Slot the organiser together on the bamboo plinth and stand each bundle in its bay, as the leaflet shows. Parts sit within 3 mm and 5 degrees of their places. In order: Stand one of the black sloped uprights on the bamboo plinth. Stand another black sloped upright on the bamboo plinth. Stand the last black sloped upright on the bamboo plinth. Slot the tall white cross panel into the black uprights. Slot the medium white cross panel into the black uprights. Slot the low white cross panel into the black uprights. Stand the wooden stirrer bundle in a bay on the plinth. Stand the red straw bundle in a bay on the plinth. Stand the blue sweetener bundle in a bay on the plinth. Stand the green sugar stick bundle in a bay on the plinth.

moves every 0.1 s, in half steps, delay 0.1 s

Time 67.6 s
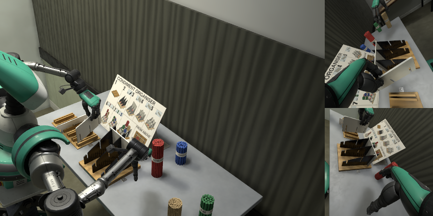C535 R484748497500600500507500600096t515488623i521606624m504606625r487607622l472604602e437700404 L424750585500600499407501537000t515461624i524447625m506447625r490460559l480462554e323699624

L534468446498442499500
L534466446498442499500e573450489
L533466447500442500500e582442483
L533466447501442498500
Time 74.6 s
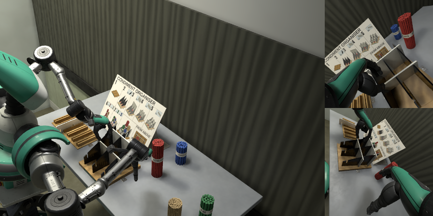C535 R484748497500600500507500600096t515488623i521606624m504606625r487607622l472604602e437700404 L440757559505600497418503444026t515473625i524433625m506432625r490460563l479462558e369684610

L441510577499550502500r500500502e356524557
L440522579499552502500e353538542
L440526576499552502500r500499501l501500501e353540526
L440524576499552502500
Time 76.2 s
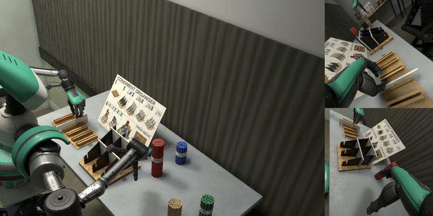C535 R484748497500600500507500600096t515488623i521606624m504606625r487607622l472604602e437700404 L392775626501600499432501574026t515474625i524433625m506432625r490460566l479461560e301707619

L494502506501506503500
hold
hold
hold
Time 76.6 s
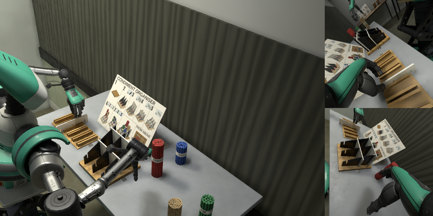C535 R484748497500600500507500600096t515488623i521606624m504606625r487607622l472604602e437700404 L391775627500600499434500575026t515474625i524433625m506432625r490460566l479461560e302707619

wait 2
L499510502t500494500i500505500m500505500
L498522503
L498536503t500494500i500505500
L498546503t500495500i500505500m500505500
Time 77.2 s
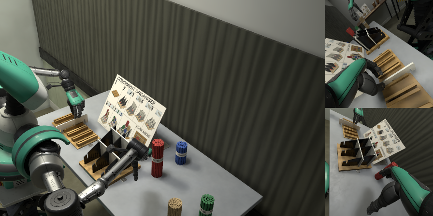C535 R484748497500600500507500600096t515488623i521606624m504606625r487607622l472604602e437700404 L391777627500600499434500575019t515470625i524436625m506436625r490460566l479461560e302707620

L497542501t500495500i500505500m500505500
L498528499t500495500i500505500
L500514500t500495500i500505500m500505500
Lt500495500i500505500m500505500
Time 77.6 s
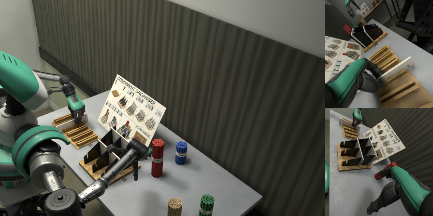C535 R484748497500600500507500600096t515488623i521606624m504606625r487607622l472604602e437700404 L391786627500600499434500575006t515463625i524443625m506442625r490460566l479461560e304709621

Lt500494500i500506500m500505500
Lt500499500i499501500m500503500
Lt501489496i498505498m500503498r500500499l500499499
Lt502481492i497509496m500507496r500500497l500500498
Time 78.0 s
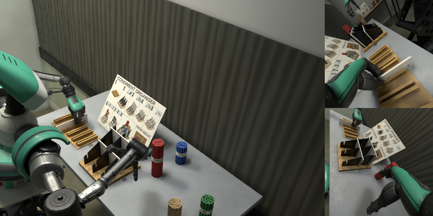C535 R484748497500600500507500600096t515488623i521606624m504606625r487607622l472604602e437700404 L391786627500600499434500575002t515462626i524445626m506445626r490460566l479461560e304709621

Lt503474489i497512495m499510494l501500497
Lt503476490r500500497l501500497
Li497513495m499511494r500500497
Ll500500497
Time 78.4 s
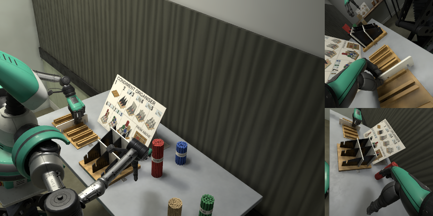C535 R484748497500600500507500600096t515488623i521606624m504606625r487607622l472604602e437700404 L391787627500600499434500575000t515459624i523445626m505445625r491460563l480461557e304709621

Lr499500497
hold
Lr500500498l501501500
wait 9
L500484500
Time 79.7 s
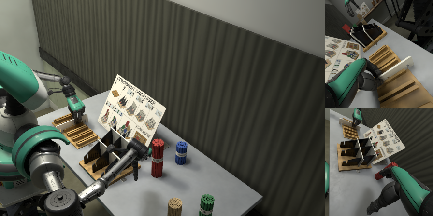C535 R484748497500600500507500600096t515488623i521606624m504606625r487607622l472604602e437700404 L391787627500600499434500575000t515460625i523445626m506445625r491460559l480462554e304709621

L500462500
L500436500
L500416496e481480493
L511408485500492500500
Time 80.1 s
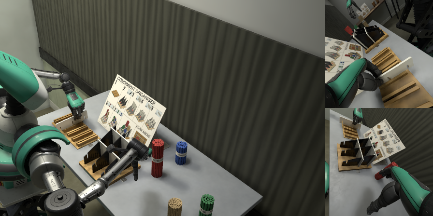C535 R484748497500600500507500600096t515488623i521606624m504606625r487607622l472604602e437700404 L391777627500600500434500575000t515460625i523445626m506445625r491460559l480462554e301706619

L525414468500482500500
L543438446499470502500
L558462427499460502500
L566476418498456499500
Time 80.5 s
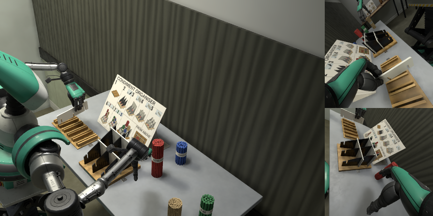C535 R484748497500600500507500600096t515488623i521606624m504606625r487607622l472604602e437700404 L396762621500600500425500566000t515460625i523445626m506445625r491460559l480462554e299705618

L567480416498454499500
L566482418498452499500e538470510
L567484416498452499500e554458515
L567482416501452498500e570450515
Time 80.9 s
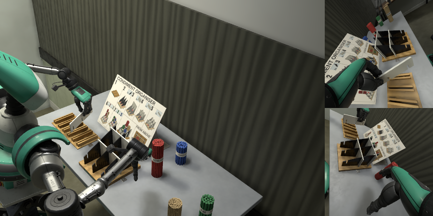C535 R484748497500600500507500600096t515488623i521606624m504606625r487607622l472604602e437700404 L412756601500600499406501533000t515460625i523445626m506445625r491460559l480462554e308698621

L566484418501452498500e588446512
L566482418501450498500
L563482416501450498500
L551482412501450498500
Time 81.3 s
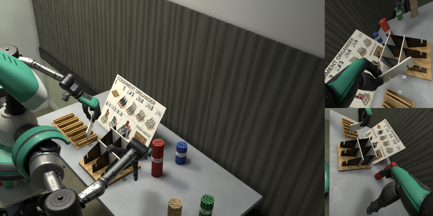C535 R484748497500600500507500600096t515488623i521606624m504606625r487607622l472604602e437700404 L426753582501600499400501498000t515460625i523445626m506445625r491460559l480462554e330686622

L536482405501448498500e629446464
L517480399501446498500e624442449
L501482399502448497500e618448437
L488494401502452497500e612460426
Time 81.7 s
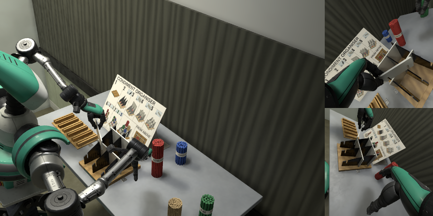C535 R484748497500600500507500600096t515488623i521606624m504606625r487607622l472604602e437700404 L433749561503600500408502460000t515460625i523445626m506445625r491460559l480462554e357675612

L481512408501456498500e606474421
L484544433500466500500e592500433
L491566460500480500500e572518452
L497562482500490500500
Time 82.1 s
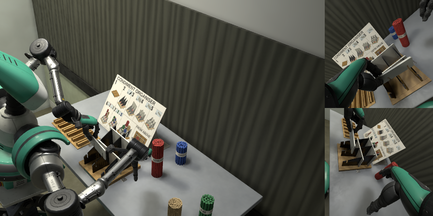C535 R484748497500600500507500600096t515488623i521606624m504606625r487607622l472604602e437700404 L429754543503600501423503436000t515460625i523445626m506445625r491460559l480462554e377673598

L499540495
L498520499498500499500
L499510502
hold
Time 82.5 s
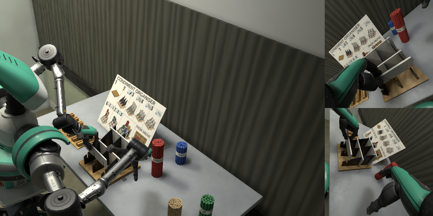C535 R484748497500600500507500600096t515488623i521606624m504606625r487607622l472604602e437700404 L429763541504600501425503434000t515460625i523445626m506445625r491460559l480462554e380676596

hold
hold
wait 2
L499508497497500498500
L500518493494502494500
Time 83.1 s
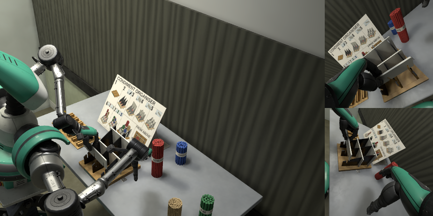C535 R484748497500600500507500600096t515488623i521606624m504606625r487607622l472604602e437700404 L429763541504600500425503434000t515460625i523445626m506445625r491460559l480462554e380677596

L500524493494502494500
L499524497495502497500
L500524500
L500522500
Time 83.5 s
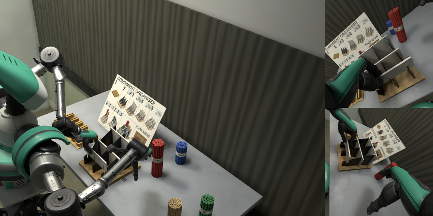C535 R484748497500600500507500600096t515488623i521606624m504606625r487607622l472604602e437700404 L429768540507600496424503435000t515460625i523445626m506445625r491460559l480462554e381680597

L500522500e510504490
L500522500e510506490
L500514500
L498508499
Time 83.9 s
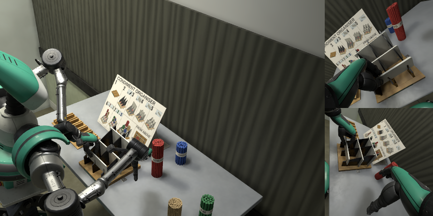C535 R484748497500600500507500600096t515488623i521606624m504606625r487607622l472604602e437700404 L429773540507600496424503435000t515460625i523445626m506445625r491460559l480462554e383681596

hold
hold
hold
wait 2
L500506500e502510504
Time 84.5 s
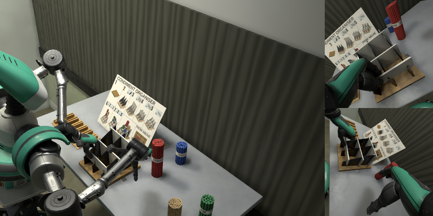C535 R484748497500600500507500600096t515488623i521606624m504606625r487607622l472604602e437700404 L429774540507600496424503435000t515460625i523445626m506445625r491460559l480462554e384682596

L500512500501500498500e507524504
L500516500e507528508
L500518500e508530507
L500526500e507538508
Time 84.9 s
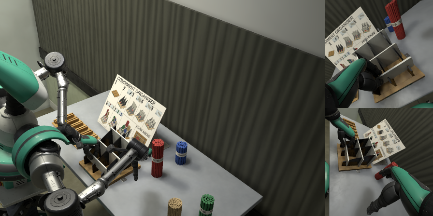C535 R484748497500600500507500600096t515488623i521606624m504606625r487607622l472604602e437700404 L429777540508600496424503435000t515460625i523445626m506445625r491460559l480462554e385688597

L500532500e506552513
L500526500e503544511
L497520501e501536510
Le499516506
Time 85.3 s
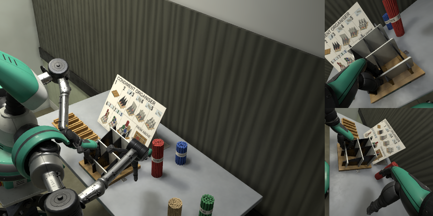C535 R484748497500600500507500600096t515488623i521606624m504606625r487607622l472604602e437700404 L429782540508600496424503435000t515460625i523445626m506445625r491460559l480462554e386696599

hold
L500500500
hold
hold
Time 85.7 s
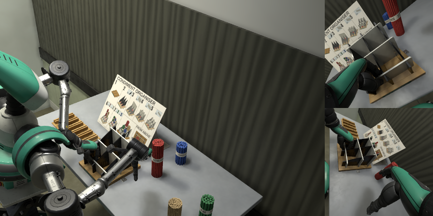C535 R484748497500600500507500600096t515488623i521606624m504606625r487607622l472604602e437700404 L429783540508600496424504435000t515460625i523445626m506445625r491460559l480462554e386698600

Lt500496498i500496501m501495500l499500500
Lt499507500
Lt500505499i500496501
Lt500506499i500496500m501495499
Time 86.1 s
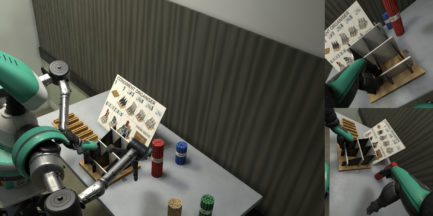C535 R484748497500600500507500600096t515488623i521606624m504606625r487607622l472604602e437700404 L429783540508600496424504435005t514462624i523442627m507441625r491460559l478462554e386698600

Lt499504500i500496500m499497500l501500500
Lt499502500i499495500m498499500
Lt499500501i499499500m498501501
Li499500499
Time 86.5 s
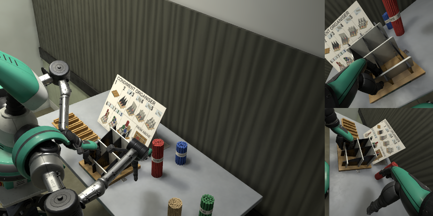C535 R484748497500600500507500600096t515488623i521606624m504606625r487607622l472604602e437700404 L429783540508600496424504435014t513466624i522437627m505438625r491460559l479462554e386698600

Lm499501500
Li499501499m499500500
Li499501499
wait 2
Rr500499500
Ri501500500m501500500r500480501l501492504
Ri502500500r501448487l503463506
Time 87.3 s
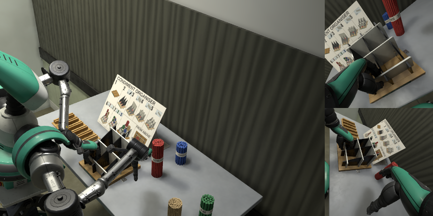C535 R484748497500600500507500600096t515488623i521606624m504606625r487606622l472604602e437700404 L429783540508600496424504435012t513466624i521439625m504439625r491460559l479462554e386698600

Rm502500500r502437457l507439486
Ri502500500r502456447l506444457
Rr502484459l505472452
Rr501498486l501496471
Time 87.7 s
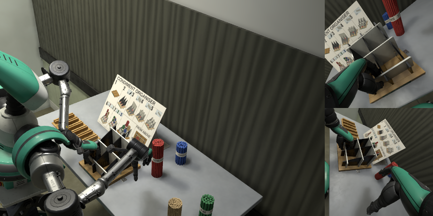C535 R484748497500600500507500600096t515488623i523605624m506606625r489540577l480538579e437700404 L429783540508600496424504435012t513466624i521439625m504439625r491460559l479462554e386698600

Rr500500498l500501493
R501500498t500502501i500494501m500497500r500500497l500500497 L500496500t502504500i503498500m502498500r499500506l500499505
R510500490500504500500t500508501i500489501m500492500l500500498 L500484500t502508500i503494500m502494500
R523500476500508500500t500511501i500493501m500488500 L499468502m502494500
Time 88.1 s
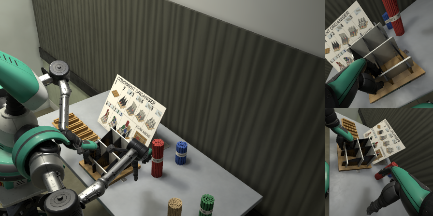C535 R484748496500600500507500600096t515489623i524602625m506605625r490540568l479539561e437700404 L429783540508600496424503435014t514467624i522438625m505438625r490460562l479462557e385697600

R543500458500514500500t500507501i500495500m500489500 L496444507500504500500r500500502
R559500442500520500500t500505500i500496500m500495500 L491426520501510503500r500500502l500500501e454452531
R570500432500524500500t500505501i500498500 L485430547501518503500e422448552
R574502428500526500500t500519501i499493501m500493500r500501498l500500498 L477444568501526503500e389456567
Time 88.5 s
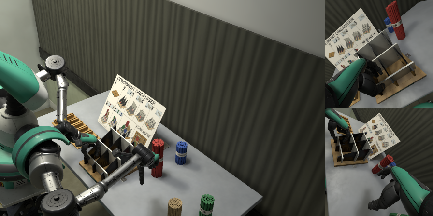C535 R494748486500600500519500598080t515499625i524593626m506593625r490540566l479539560e434699403 L428770544507600497421503439026t515473624i524433625m506433625r490460566l479461559e375688607

R575500426498526499500t500501500i500499500m500499500r500501500l501500500 L472456583500532504500e365472570
R574502428498526499500t500512500i500493500m500493500r500500499l500500499 L468470588500536504500e347490564
R573498429499524497500t500492499i500502499m500503500r500500501l500500501 L469468589499536502500e338498547
R566506434500522500500 L469472589501536503500e341514530
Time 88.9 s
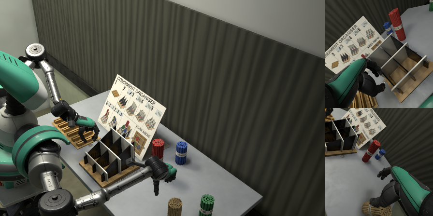C535 R511748470500600500538500592065t515509625i524589626m506589625r490540565l479539559e434699403 L422761563504600496408502460026t515473624i524433625m506433625r490460566l478461560e344685620

R550502453500518500500i500504500 L473468591502536501500e347520513
R529502473498510499500 L471470590502536501500
R514498487498504499500 L471468590502536501500
R506498494498502499500 L472470592502536501500
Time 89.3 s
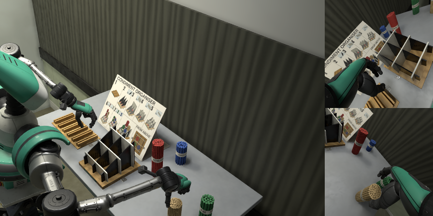C535 R520749461500600501547500588076t515502625i523592626m506592625r490540566l478539560e435700403 L417755580502600497402502482026t515473624i524433625m506433625r490460566l478461560e320689622

L474472589503536502500
L475474578503532502500
L483480557502524501500
L490490533502516501500
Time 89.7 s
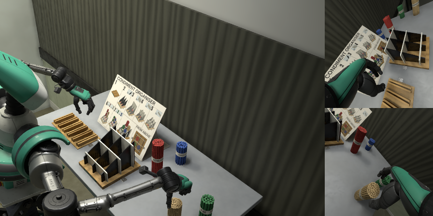C535 R520749460500600500548500588076t515502625i523592626m506592625r490540566l478539560e435699404 L410749601501600499400501509026t515473624i524433625m506433625r490460566l478461560e302698619

L495496516
L498498508502502501500
hold
hold
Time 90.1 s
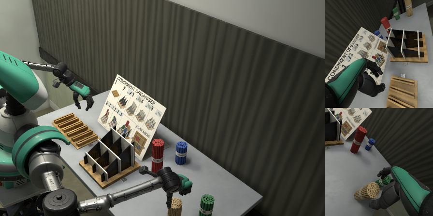C535 R520749460500600500548500588076t515502625i523592626m506592625r490540566l478539560e435699404 L409748605500600500401500514026t515473624i524433625m506433625r490460566l478461560e301698618

hold
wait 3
R500510500t500502500i500499500m500497500
R500522500t500504500i500496500m500495500
R499536502
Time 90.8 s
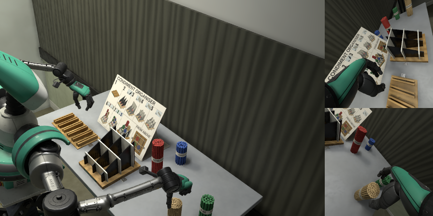C535 R520750460500600500548500588075t515502625i523592626m506592625r490540566l478539560e436700404 L409748605500600500401500514026t515473624i524433625m506433625r490460566l478461560e301698618

R499544502t500504500i500496500m500495500
R500540500t500504500i500496500m500495500
R500528500t500504500i500496500m500495500
R498514499t500504500i500496500m500495500
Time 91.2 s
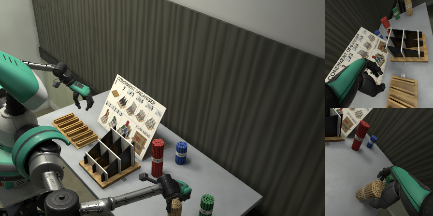C535 R520758460500600500548500588065t515506625i523587626m506586625r490540566l478539560e436700404 L409748605500600500401500514026t515473624i524433625m506433625r490460566l478461560e301698618

Rt500504500i500496500m500495500
R500500500t500504500i500496500m500495500
Rt500504500i500496500m500495500
Rt500504500i500496500m500495500
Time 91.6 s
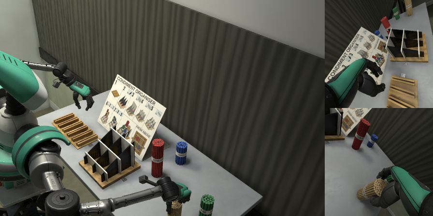C535 R520760460500600500548500588054t515512625i523582626m506579625r490540566l478539560e436700404 L409748605500600500401500514026t515473624i524433625m506433625r490460566l478461560e301698618

Rt500499500i500495500m501500500
Ri500495500
Ri500494500
Ri500494500
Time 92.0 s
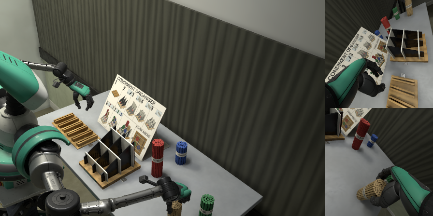C535 R520760460500600500548500588051t515511625i523576626m507579626r490540566l478539560e436700404 L409748605500600500401500514026t515473624i524433625m506433625r490460566l478461560e301698618

Ri500497500
Rt500508499i500498499m499496499r500500499
Rt501515499i500495499m499493499r500500497l501500497
R500496500t501520498i499492498m499491498
